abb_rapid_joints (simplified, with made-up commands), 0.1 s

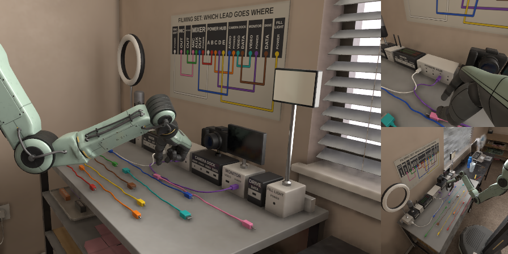R joints 21 19 97 42 -97 -15, 615 -21 868, -16 45 -88, 96 29 -3, 6, tips 19 38 148, 21 74 150, 8 52 90, -13 48 79. Torso joints 604. Base. Camera 209 -1006 1217, 44 87 -22, 89 -45 3
MoveAbsJ [21.0,19.1,97.1,41.6,-96.6,-15.5], v10, fine, tool0;
g_MoveTo 6.4;
Set_thumb [19.1,37.8,148.3];
Set_index [21.0,74.1,150.1];
Set_middle [7.8,52.4,89.6];
Set_ring [-13.4,48.1,79.5];
Set_torso [604.2];
Set_base [0.0,0.0,0.0];

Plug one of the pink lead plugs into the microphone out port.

MoveAbsJ [24.0,18.4,96.5,43.2,-95.8,-13.8], v150, fine, tool0;
g_MoveTo 6.8;
Set_index [20.7,74.7,150.0];
Set_middle [7.8,52.5,89.8];
Set_ring [-13.5,48.7,79.0];
